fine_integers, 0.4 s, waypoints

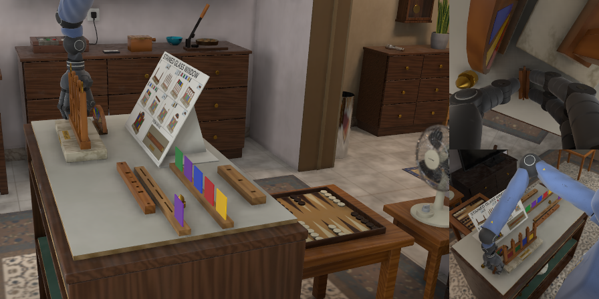R 582 192 34, -1 -1 -100, -91 -41 2, 12, tips 0 -18 176, 15 16 178, -15 17 178. Base. Camera 349 -1748 610, 36 87 -34, 93 -37 4
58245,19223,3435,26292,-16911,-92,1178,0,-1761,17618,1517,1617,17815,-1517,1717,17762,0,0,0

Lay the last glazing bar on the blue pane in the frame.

58148,19368,5866,26251,-16965,-112,0,0,-1027,17367,1517,1068,17652,-1517,1326,17619,3,-1,1
